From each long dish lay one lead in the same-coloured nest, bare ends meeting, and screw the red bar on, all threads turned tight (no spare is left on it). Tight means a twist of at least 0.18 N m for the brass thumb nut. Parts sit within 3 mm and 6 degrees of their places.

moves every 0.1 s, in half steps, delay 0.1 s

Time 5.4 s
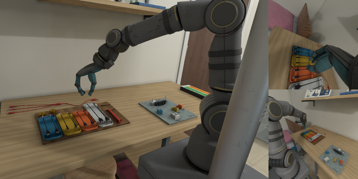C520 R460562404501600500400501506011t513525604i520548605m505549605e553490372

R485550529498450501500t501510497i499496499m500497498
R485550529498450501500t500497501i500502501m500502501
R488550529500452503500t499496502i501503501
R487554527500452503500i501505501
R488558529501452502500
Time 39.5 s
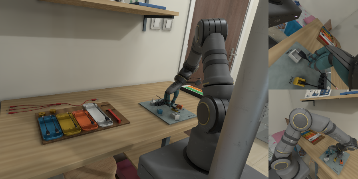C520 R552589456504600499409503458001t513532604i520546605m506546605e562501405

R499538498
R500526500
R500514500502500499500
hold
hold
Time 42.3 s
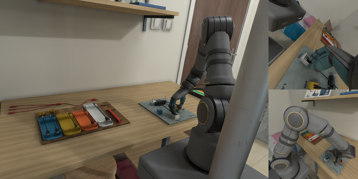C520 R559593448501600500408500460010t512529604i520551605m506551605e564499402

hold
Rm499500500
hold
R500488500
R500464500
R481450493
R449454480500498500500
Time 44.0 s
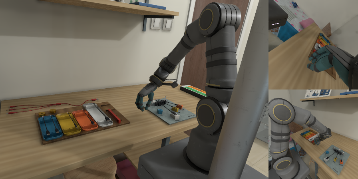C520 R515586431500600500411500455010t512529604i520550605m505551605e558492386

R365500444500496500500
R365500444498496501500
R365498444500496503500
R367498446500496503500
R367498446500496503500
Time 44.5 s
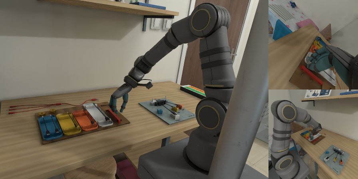C520 R488586420501600500412501453010t512529604i520550605m505551605e551494387

R365500444498496501500e437526509
R365500444500496500500
R367500446501496502500
R367498446501496502500
R368498447500496503500
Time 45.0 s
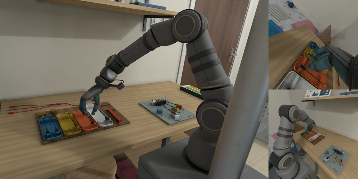C520 R460586409501600500413501450010t512529604i520550605m505551605e538499389

R374500448500496503500
R383500453500496503500
R398502461501496502500
R415504468
R437510475
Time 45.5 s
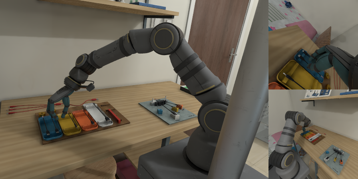C520 R435586399500600500415500448010t512529604i520550605m505551605e523509389

R460516484500498500500
R481518493
hold
hold
hold
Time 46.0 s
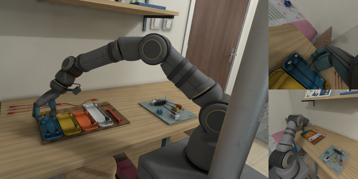C520 R426589396501600500416501446010t512529604i520550605m505551605e517516389

hold
hold
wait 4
R502514499500500503500
R502528499
R502536499
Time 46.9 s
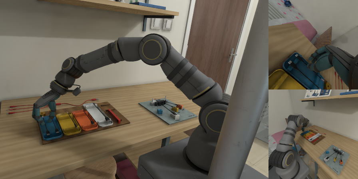C520 R426590396500600500416500446010t512529604i520550605m505551605e517516389

R502534499
R502524499
hold
R501504502
hold
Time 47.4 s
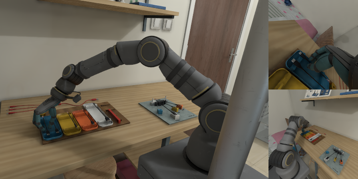C520 R426595395499600500416500446010t512529604i520550605m505551605e516518390

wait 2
Rt500505500i500496500m500496500
hold
Ri500495500m500496500
Rt500505500i500495500m500496500
Ri500495500m500496500
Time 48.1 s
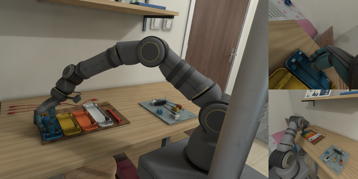C520 R426596395499600500416500446002t512533604i520547605m505547605e516518390

Rt500501500i500499500m501500500
hold
Rm500501499
Rt501502499
hold
hold
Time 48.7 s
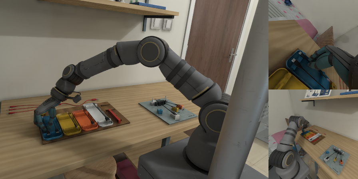C520 R426596396499600500416500446001t512533605i520546606m505547605e516518390

R501494502
R501486502
R501474502
R501464502
R501458502
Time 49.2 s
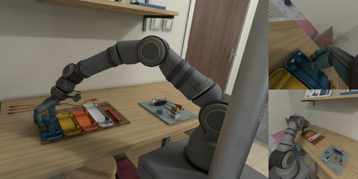C520 R426594396500600500416500446001t513533605i520546606m505547605e516518390

R503464500
hold
R501488502t500501499
hold
hold
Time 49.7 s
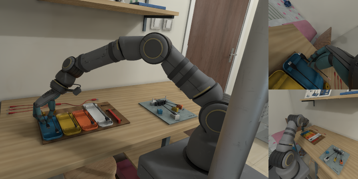C520 R426588395499600500416500446001t513533604i520546606m505547605e517516389

hold
R516490510500502500500
R534482521499506498500i500499499e523472496
R561480537499508498500
R581486552499510498500
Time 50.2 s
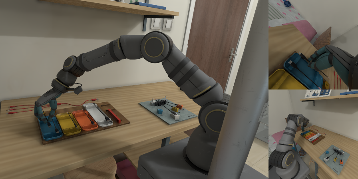C520 R428587397500600500415500447001t513533604i520546606m505547605e519514389

R599494563499512498500
R609498570499514498500t500501500
R618498573499516498500
R620500576499516498500
R622500578499514498500
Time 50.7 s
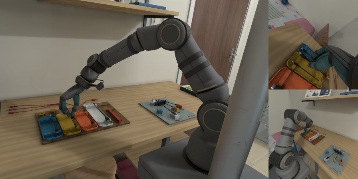C520 R447586408500600499411500455001t513533604i520546605m505547605e531504391

R622500578499514498500
R622500578499514498500m500499500
R620500576499516498500
R622500575497516497500
R620500576497514497500
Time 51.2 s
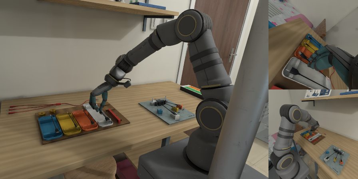C520 R472586423500600498406500465001t513533604i520546605m505547605e544498391

R620498576497514497500
R620500576499514498500
R620500576499516498500
R622500578499516498500e522500513
R622500578499516498500
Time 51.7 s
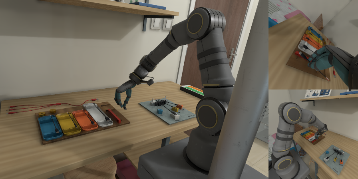C520 R496586438501600497403500475001t513533604i520546605m505547605e552496392

R620500576499514498500
R620500576499514498500
R619500575499514498500
R611500571499514498500
R601500563499512498500
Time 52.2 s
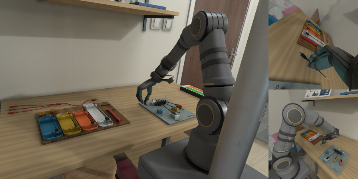C520 R521586453501600496401500485001t513533604i520546605m505547605e556497397

R585502553499512498500
R572506544499510498500
R549514529
R530518519500506500500
R513516510
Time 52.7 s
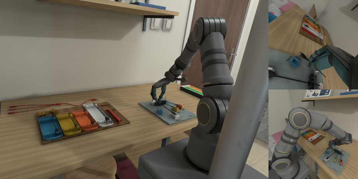C520 R538587463501600495400501493001t513533604i520546605m505547605e560500404

hold
hold
hold
hold
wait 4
R499514498508500501500
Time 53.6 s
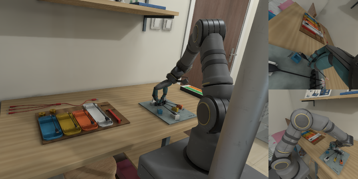C520 R539589464501600495400501494001t513533604i520546605m505547605e560501405

R499528496514500501500
R499538496515500503500
R500538497
R500526500506500500500
R500514500
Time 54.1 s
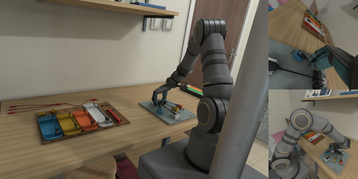C520 R539594464500600502400500494001t513533604i520546605m505547605e561501405

hold
hold
hold
hold
Rt500501500
Rt500499500i500501500m500501500
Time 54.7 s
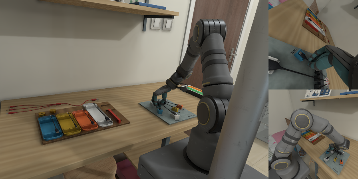C520 R539596464500600503400500494001t513533604i520546605m505547605e561501405

Rt500498500i500502500m500502500
Rt500497500i500503500m500503500
Rt500497500i500504500m500503500
hold
Rt500498500
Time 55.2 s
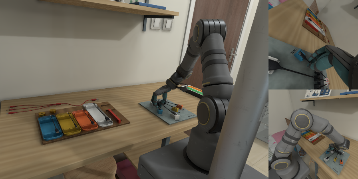C520 R539596464500600503400500494007t513530604i520549605m505550605e561501405

hold
hold
R500498500
R502488499
R503478495500498500500
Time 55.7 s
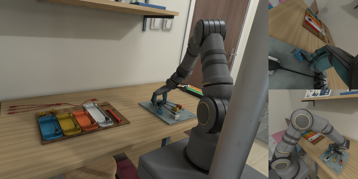C520 R539595464500600503400500494010t512528604i520550605m505550605e561501405

R507478486497496500500
R510484475
R514490467494494500500
R517496464
R514506470496494501500
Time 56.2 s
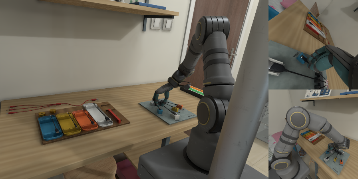C520 R541592460500600501400500492010t512528604i520550605m505550605e561499402

R510514478
R505514488
hold
hold
hold
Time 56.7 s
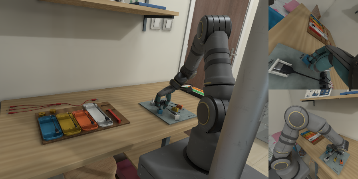C520 R543594456500600500401500490009t512528604i520550605m505550605e562499401

Ri500501501
Rm500501501
hold
R498488501t500494500i500508500m500508501
R497464500499496498500t500493500i500511500m500510500
R479450491500492500500i500509500
R449452478500484500500i500503500m500502500
R415468459500480500500i500499500
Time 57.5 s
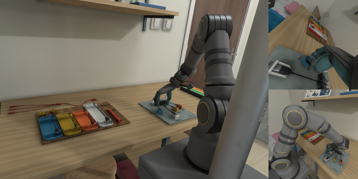C520 R542590456500600500401500488023t512523604i520558605m505558605e562497399

R389482447500476500500i500498500m500498500
R376492441500476500500
R369498436500476500500
R366500436500474500500
R368500434500474500500
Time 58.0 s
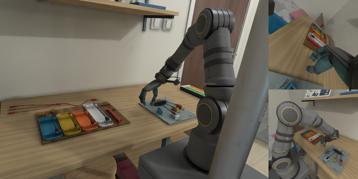C520 R521586446500600500404500473024t512521604i520557605m505557605e558495393

R373500438498476501500
R382498443498478501500
R395500451498480501500
R411504458500482500500
R433512468501486502500
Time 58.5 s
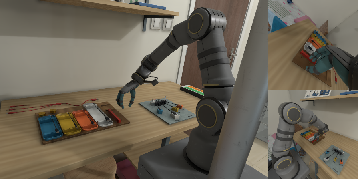C520 R496586435501600500410500457023t512521604i520557605m505557605e551496393

R460520481501490502500
R481520490
R493514498500496500500
hold
R500502500
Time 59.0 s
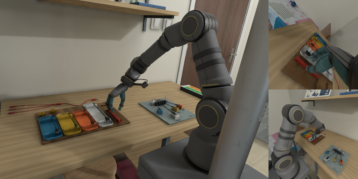C520 R487589430501600500413500451023t512521604i520557605m505557605e547498395

hold
hold
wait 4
R500516506500498503500e490508506
R499532508500496503500
R498542507
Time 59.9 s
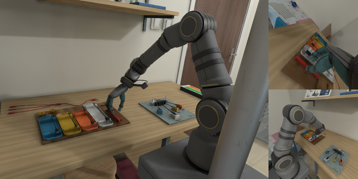C520 R486590431500600500413500450023t512521604i520557605m505557605e547498395

R501540504
R501528502
hold
hold
R500502500
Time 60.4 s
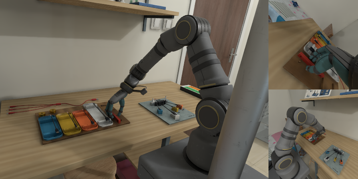C520 R486597431499600500414499449023t512521604i520557605m505557605e544501399

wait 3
Rt500502500i500497500m500497500
Rt500505500i500495500m500495500
Ri500495500
Rt500504500i500494500m500495500
Rt500504500i500494500m500495500
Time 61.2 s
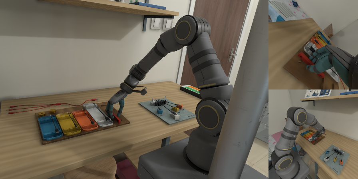C520 R486597431499600500414499449016t512525604i520553606m505553605e544501399

Rt500504500i500494500m500495500
Rt500504500i500494500m500495500
Rt500499500i500498500m500495500
Rt500503499i499498499m500499499
R501500502t501508497i499497498m500498498
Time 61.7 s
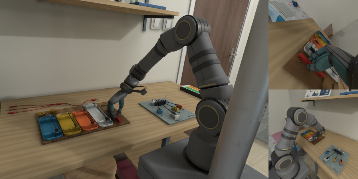C520 R486597431499600500414499449008t512527605i520547606m505547606e544501399

Rt501512496i499496498m500498498
Rt501511497m500497498
Ri499495498m500496498
Rt501509498
hold
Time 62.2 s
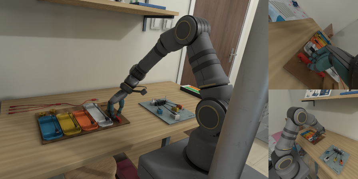C520 R486597431499600500414499449006t512529604i520547605m506548605e544501399

R500494500
R501488502
R501476502
R501466502
R500458500
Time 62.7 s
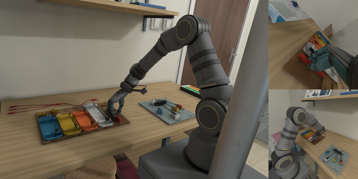C520 R486595431499600500414499449006t512529604i520547605m506548605e545501398

R500458500
R500468500
hold
hold
hold
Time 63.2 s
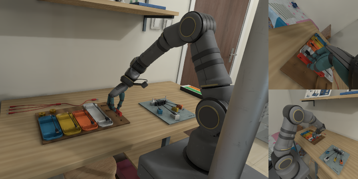C520 R486588431499600500414500449006t512529604i520547605m506548605e546498395

hold
R515500511507508489500
R530502519515516477500
R539502524521524469500
R543502529523526465500
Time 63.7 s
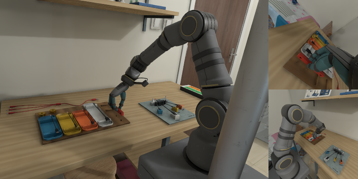C520 R489588433507600504412508453006t512529604i520547605m506548605e547498394

R542502530521528463500
R543502532520528462500
R543502532517528462500
R543502532517528462500
R543504532516528460500
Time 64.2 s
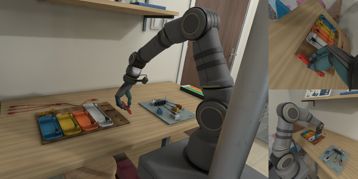C520 R499589439534593513411536474006t512529604i520547605m506548605e546496389

R543504532515526459500
R544506533512526458500
R544510533510526460500
R539526530509524464500t502509497i499496499
R531544524507520471500
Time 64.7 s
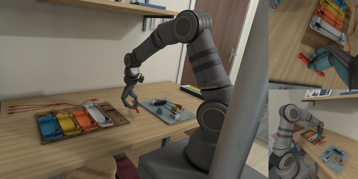C520 R509590445561579511422562493006t512529604i520547605m506548605e541498389

R520552514504512480500
R512548508
R504532502
hold
hold
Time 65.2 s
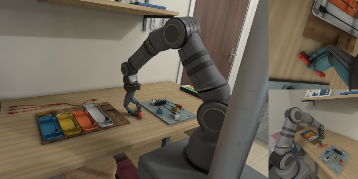C520 R512598447570571508429570500006t513529604i520548606m506548605e535503393

hold
hold
R501500502
Rt501507498i499496499m499497499
Rt500502500i500499500m500499500
R503498500t500499500i500501500m500501500
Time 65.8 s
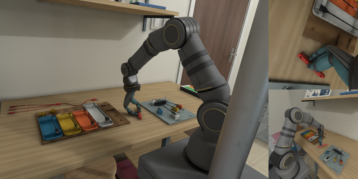C520 R512599447570571509429570500006t513529604i520548606m506548605e534503393

R504498502t500499500i500501500m500502500
R503496500t500499500i500502500m500502500
R493486501t500498500i500503500m500503500
R483478499500500503500t500495500i500507500m500507500
R483474499499500514500t500494500i500508500m500508500
